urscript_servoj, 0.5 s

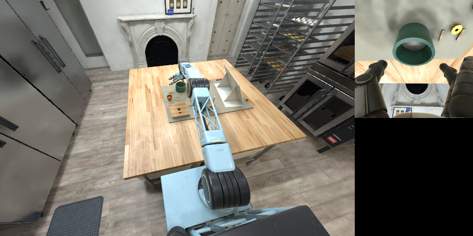R joints 7 76 5 31 -6 44 -87, 1137 -108 1033, 48 -5 -87, 11 99 0, 138, tips 0 -82 176, 30 122 159, 0 79 178, -30 123 159. Torso joints 647. Base. Camera 15 186 1794, 62 -14 -77, -22 -98 0
servoj([0.1202, 1.3232, 0.0796, 0.5445, -0.0992, 0.7692, -1.5243])
rq_move(24)
set_thumb([0.000, -0.082, 0.176])
set_index([0.030, 0.122, 0.159])
set_middle([0.000, 0.079, 0.178])
set_ring([-0.030, 0.123, 0.159])
set_torso([0.647])
set_base([0.000, 0.000, 0.0000])

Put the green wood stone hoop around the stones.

servoj([0.1217, 1.3653, 0.0804, 0.5347, -0.1014, 0.7364, -1.5252])
set_index([0.030, 0.125, 0.156])
set_middle([0.000, 0.080, 0.178])
set_ring([-0.030, 0.125, 0.157])
set_base([0.000, 0.000, -0.0001])
